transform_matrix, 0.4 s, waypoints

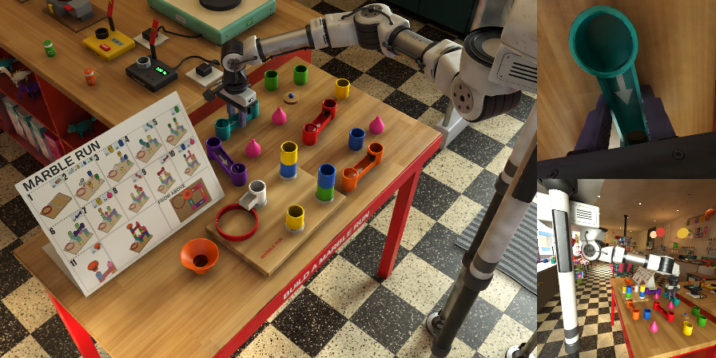R 857 -57 25, 1 -1 -100, 97 -24 1, 30. Base. Camera 207 993 1145, 31 -59 -74, -89 -46 0
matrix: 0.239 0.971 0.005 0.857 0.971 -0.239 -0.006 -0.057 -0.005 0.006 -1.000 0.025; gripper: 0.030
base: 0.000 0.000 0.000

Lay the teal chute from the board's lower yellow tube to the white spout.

matrix: 0.222 0.975 0.005 0.856 0.975 -0.221 -0.006 -0.057 -0.005 0.006 -1.000 0.038; gripper: 0.000
